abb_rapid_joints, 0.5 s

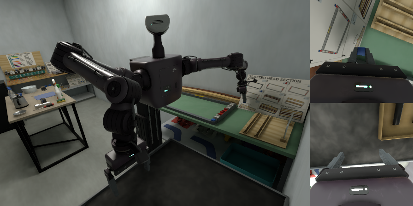R joints -3 123 -7 107 -69 29 111, 387 -476 1042, 0 0 -100, 0 -100 0, 110. L joints 95 28 106 79 73 -6 -2, 340 669 896, 24 7 -97, 27 -96 0, 24. Torso joints 734. Base. Camera 708 -633 1441, -69 60 -40, 68 72 -9
T_ROB_R: MoveAbsJ [-2.7,123.4,-7.3,107.1,-69.3,28.8,111.0], vmax, fine, tool0;
T_ROB_R: g_MoveTo 110.0;
T_ROB_L: MoveAbsJ [95.5,27.7,105.8,78.7,73.1,-6.1,-1.6], vmax, fine, tool0;
T_ROB_L: g_MoveTo 23.8;
Set_torso [734.0];
Set_base [0.0,0.0,0.0];

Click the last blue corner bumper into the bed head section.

T_ROB_R: MoveAbsJ [-3.1,123.5,-7.1,106.9,-69.3,28.9,111.1], vmax, fine, tool0;
T_ROB_L: MoveAbsJ [105.7,40.8,108.8,80.2,69.9,4.5,-30.6], vmax, fine, tool0;
T_ROB_L: g_MoveTo 0.0;
Set_base [-0.1,0.0,0.0];
